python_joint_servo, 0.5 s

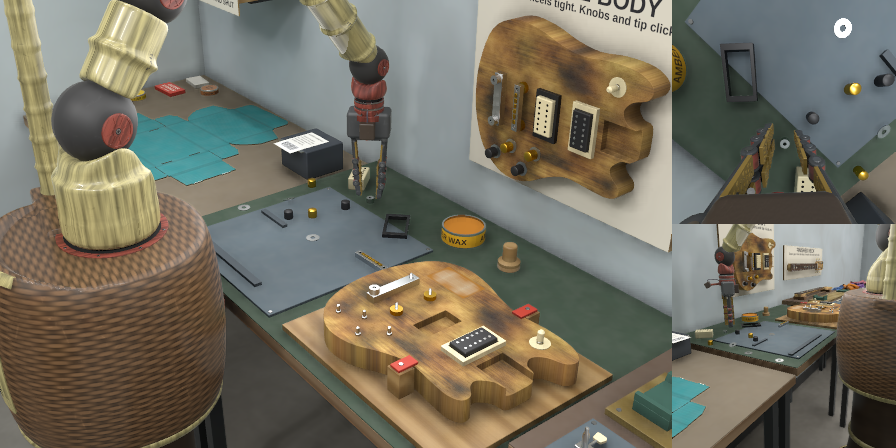R joints -21 36 31 74 -1 39 146, 638 231 871, -1 -2 -100, -82 57 0, 32. Torso joints 288. Base. Camera -165 -1270 1695, 38 79 -47, 90 -44 -2
arm.servo_j([-0.365, 0.629, 0.543, 1.287, -0.016, 0.689, 2.550])
arm.gripper.move(0.032)
torso.move(0.288)
base.move(0.000, 0.000, 0.000)

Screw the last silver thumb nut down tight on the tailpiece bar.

arm.servo_j([-0.388, 0.683, 0.525, 1.230, -0.010, 0.699, 2.520])
